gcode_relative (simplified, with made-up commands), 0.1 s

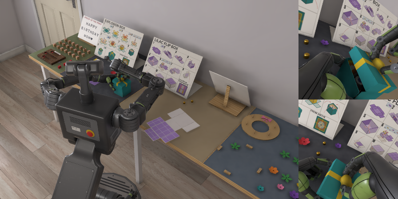R 535 70 118, 7 26 -96, 94 -33 -2, 20, tips 15 30 124, 24 65 125, 6 65 125, -11 43 56, -22 42 51. L 548 106 42, -26 -87 -42, -96 28 0, 86, tips 15 3 125, 24 -98 126, 6 -97 126, -10 -41 65, -21 -40 58. Base. Camera -993 -746 1340, 72 29 -63, 37 -93 -1

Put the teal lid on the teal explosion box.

T1 G91 G1 X0.5 Y1.3 Z-0.2 A-1.2 B0.0 C-0.5 S5.9
T2 G91 G1 X0.0 Y0.0 Z0.0 A0.0 B0.0 C0.0 S85.1
